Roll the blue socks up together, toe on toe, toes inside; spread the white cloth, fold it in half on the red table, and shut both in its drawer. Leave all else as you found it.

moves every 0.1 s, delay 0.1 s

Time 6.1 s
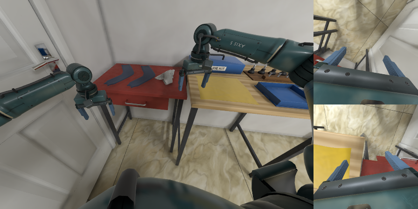C541 R540569360500600500403500477110e596525310 L432596339500600500403500477110e389549277

hold
R500498500 L500498500
R500494500e500494500 L500494500e500494500
R500489500e500488500 L500489500e500488500
R500483500e500483500 L500484500e500483500
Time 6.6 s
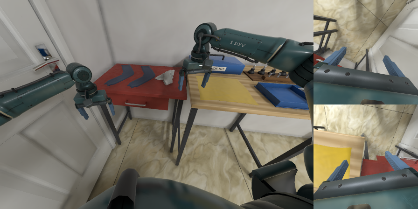C541 R540569360500600500403500477110e596525310 L432596339500600500403500477110e389550277

R500479500e500480500 L500479500e500480500
R500474500e499477500 L500474500e500477500
R500475500e499478500 L500475500e500478501
R500480500e500481500 L500480500e500481500
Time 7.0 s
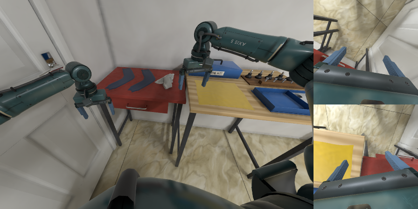C541 R540567360500600500403500477110e596525310 L432594339500600500403500477110e389549277

R500482500e500481500 L500481500e500481500
R500482500e500482500 L500482500e500481500
R500482500e500482500 L500482500e500482500
R500482500e500482500 L500482500e500482500
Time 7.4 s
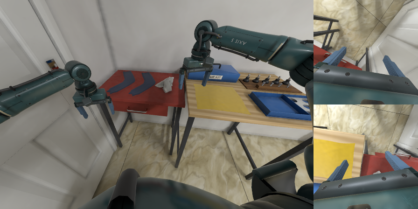C541 R540567360500600500403500477110e596525310 L432594339500600500403500478110e389549277

R500482500e500482500 L500482500e500482500
R500482500e500482500 L500482500e500482500
R500482500e500482500 L500482500e500482500
R500484500e500482500 L500484500e500483500
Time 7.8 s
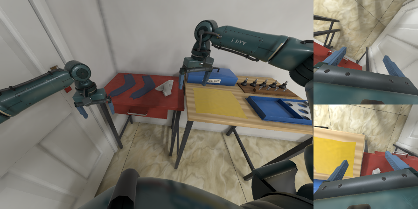C541 R540567360500600500403500477110e596525310 L432594339500600500403500477110e389549277

R500484500e500483500 L500484500e500483500
R500483500e500484500 L500484500e500484500
R500483500e500484500 L500483500e500483500
R500484500e500483500 L500483500e500484500
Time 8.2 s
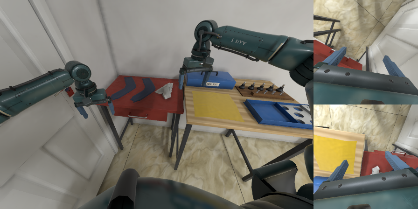C541 R540567360500600500403500477110e596525310 L432594339500600500403500477110e389549277

R500483500e500483500 L500483500e500483500
R500483500e500483500 L500483500e500483500
R500484500e500484500 L500484500e500483500
R500485500e500484500 L500484500e500484500
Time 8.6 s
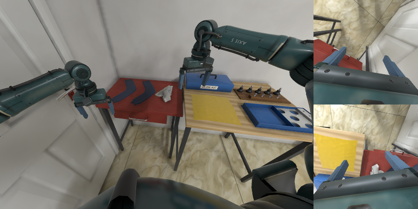C541 R540567360500600500403500477110e596524310 L432594339500600500403500478110e389548277

R500484500e500484500 L500484500e500484500
R500485500e500484500 L500485500e500485500
R500488500e501486500 L500489500e500486500
R500494500e501490501 L500495500e500491500
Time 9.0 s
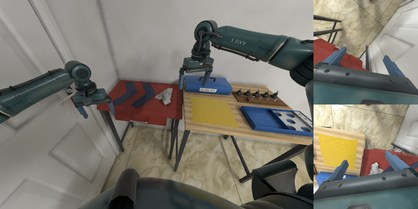C541 R540567360500600500403500477110e596525310 L432594339500600500403500477110e389549277

hold
hold
hold
hold
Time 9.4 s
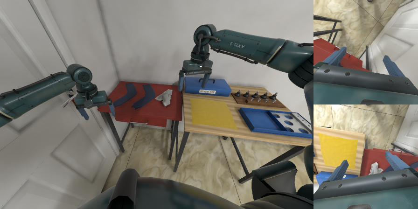C541 R540570360500600500403500477110e596525310 L432597339500600500403500477110e389549277

L517507507503511499460
L534516515506521498460
L542521518508525497460
L541520518508525497460
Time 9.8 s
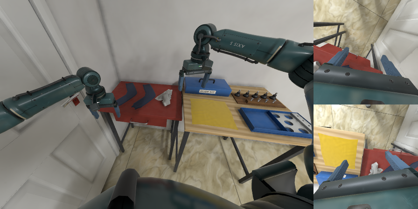C541 R540569360500600500403500477110e596525310 L441601343503600505400503497091e392551280

L540520517508525497460
L541519518508525497460
L541520517508525497466e522509512
L542519517508526497500
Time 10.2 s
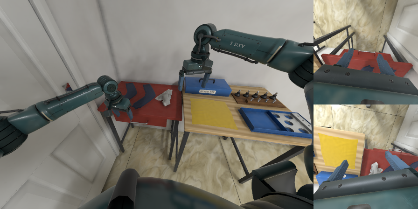C541 R540569360500600500403500477110e596525310 L459610350511598514406506535070e401557285

L541519517508526497500
L541520516508525497500
L541520516509525497500
L539518515508524497500
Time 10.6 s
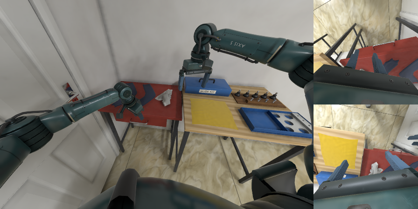C541 R540569360500600500403500477110e596525310 L479619358523595520430502571036e416563291

L524510510505514498500
L509503503502505499500
hold
L499500500
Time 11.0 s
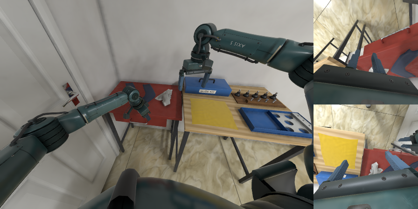C541 R540569360500600500403500477110e596525310 L485622361528594521440500580036e421565292

hold
hold
B506499504
B516496510
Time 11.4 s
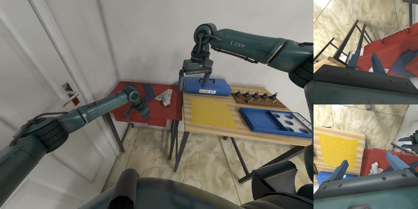C541 R540569360500600500403500477110e596525310 L485622361528594521440500580036e421565292

B528493517
B539491523
B548490529
B555488533
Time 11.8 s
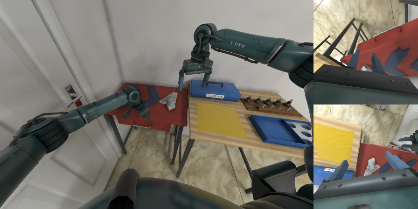C541 R540569361500600501403500477110e597525307 L485622361527594521440500580036e422565291

B560487536
B563486539
B565486540
B564486539
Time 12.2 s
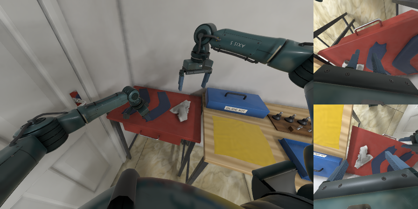C541 R540569360500600500403500477110e597525305 L485622361528594521440500580036e422565290

L500500500 B561487537
B556489534
B549490530
B539491524
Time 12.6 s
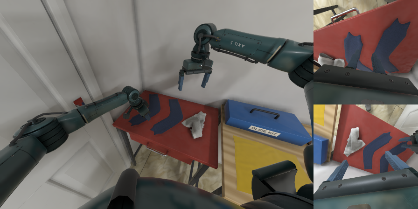C541 R540569360500600500403500477110e597525306 L485622360528594521440500580036e422565290

B530493518
B519496512
hold
hold
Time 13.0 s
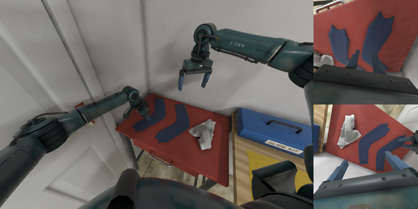C541 R540569360500600500403500477110e596525309 L485622360528594520440500580036e421565291

hold
hold
hold
hold
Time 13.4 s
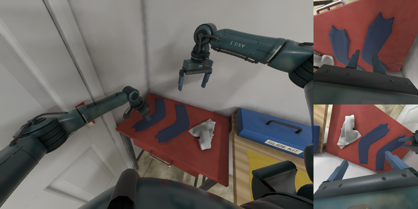C541 R540569360500600500403500477110e596525310 L485622361528594521440500580036e421565292

hold
R494505506499514506460 L500496500
R488510514499529512460 L500493500
R487513517498534514460 L499491500
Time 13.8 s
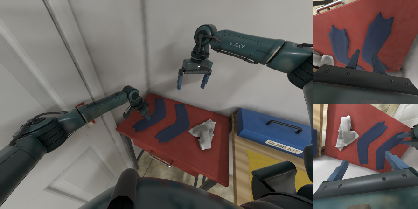C541 R538570362494600500401494491106e596525310 L485621361528594521440500580036e421564292

R487512517498534514460 L499491500
R487513518499535514460 L499492500
R487514518499535514460 L499495500
R487516518499534515462e506508497 L499497500
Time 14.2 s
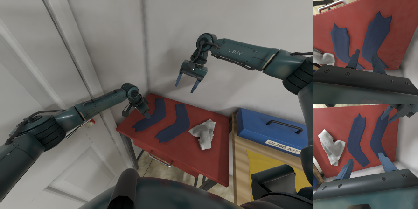C541 R533576370474596506413474541070e597530311 L485617361528594521440500580036e420563293

R487517519499534515500 L500498500
R488519519499535514500
R489521519499535514500 L500500500
R489521519499534514500 L499501501
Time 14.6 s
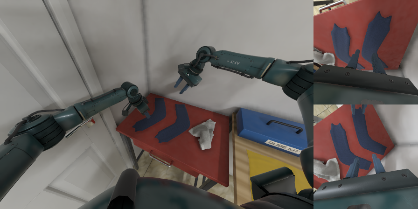C541 R527584378461590521451461578036e599534310 L485616361528594521440500580036e420562293

R489521520498534514500 L499502500
R489521520498535515500 L499502500
R490521520499535515500 L499502500
R492521519499535514500 L499502500
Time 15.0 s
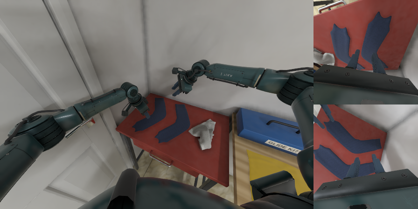C541 R522594388458580542511458590036e598540311 L485617361528594521440500580036e420563292

R492521519499535514500 L500503500
R492523519499535514500 L499505500
R492526519499535515500 L500507500
R493530520499535515500e478521510 L499510500500499500500
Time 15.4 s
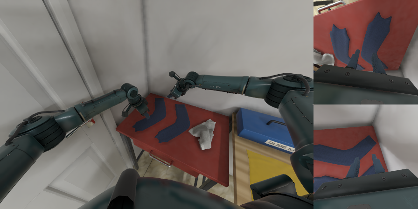C541 R519603395467575558556466576036e594544314 L484619361528594521440500580036e420563292

R494532519499535515500e474524510 L500512500
R494535518499535514500 L499515500
R494537518499535514500 L500517500
R495536516499533513500 L500518500
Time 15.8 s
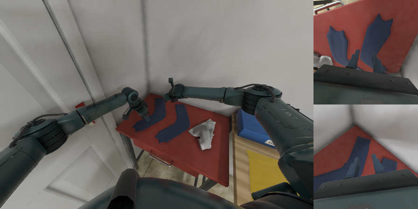C541 R515617402483571569591484539036e582554318 L484624361527594521439500579036e420566292

R496531513499529512500 L500515501
R498521509499520508500 L500510500
R499512505500511504500 L500505500
R500505502500505502500 L500502500
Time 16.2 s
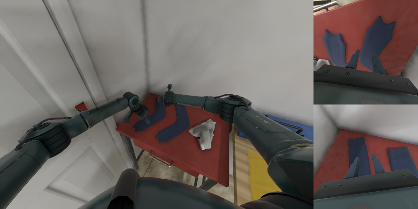C541 R514629407498571571600499504036e568565319 L484630361527594521439500579036e422569291

hold
hold
hold
R499511504 L503511501
R497523508 L506522503
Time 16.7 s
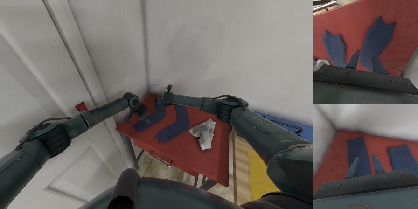C541 R514629408499571571600500501036e566567319 L484630361527594521439500579036e422569291

R496530509 L508528503
R497527509 L508526503500500501500
R498521505 L505521502
R499513502 L502514501
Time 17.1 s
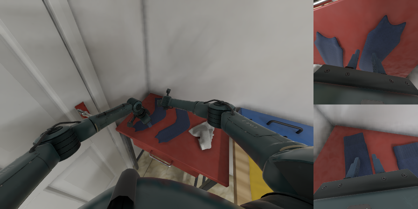C541 R512640411499571571600500501036e556572318 L487641362527594521439500579036e429573291

R500507500 L500507500
hold
hold
hold
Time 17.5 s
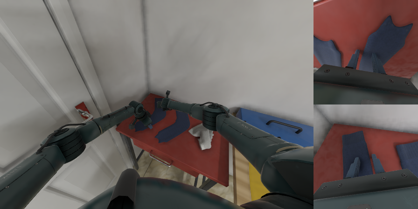C541 R512643412499570571600501502036e553573318 L488644362527594521439499579036e431575291

L500502501
R500505500499500499464 L500503501499500500464
hold
hold
hold
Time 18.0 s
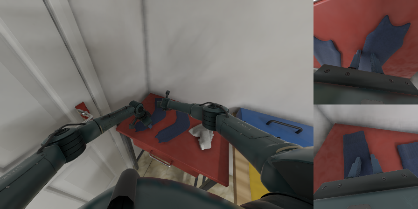C541 R511643412498570571600501502025e553574318 L488644363526594521439499579024e432575291

hold
hold
hold
hold
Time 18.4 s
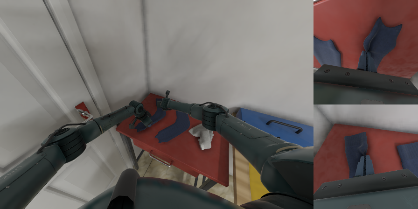C541 R511643412498570571600500502003e553573318 L488644363526594521439499579002e432575291

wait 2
R509493495 L506490497e496493502
R517481491498501499500 L513478494499501499500e494488504
R524477489499502500500 L519475493
R526482487 L523482491
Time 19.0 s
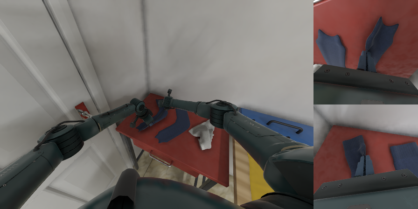C541 R516638409500571570600500501003e560571318 L491638361527594520440500580002e430572291

R531491485499501500500 L528491490500501500500
R535496484499501500500e540490492 L532497488
R537500483500502500500 L534500486500501500500
R536500483 L534500487500502499500
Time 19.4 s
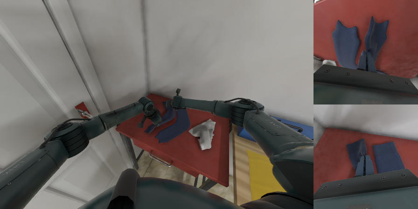C541 R530634403501571570600500499003e577567316 L503635356528594520441500580002e435571293

R535502483 L533501487
R534502484500501500500 L531503488500501500500
R529506486 L527507490
R525511488500501500500 L524511491500501500500
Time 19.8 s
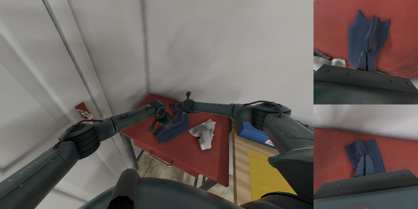C541 R546636396502571570600500497003e594566308 L519636350528594519442501582002e446572292

R521515490 L520514492
R518515491500501499500 L517514493
R511509494 L511509496
R505503498499501500500
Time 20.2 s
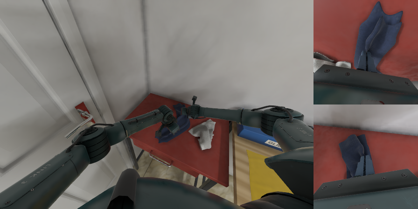C541 R553641392503571570600499496003e598567305 L526641347529594519443501582002e452574291

hold
R499500501500500500500
hold
hold
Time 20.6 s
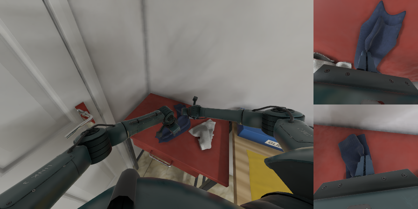C541 R553641392503571570600499496003e598567305 L526642347529594519443501582002e453575291

hold
hold
R500500500500500500531 L500501500500500500532
hold
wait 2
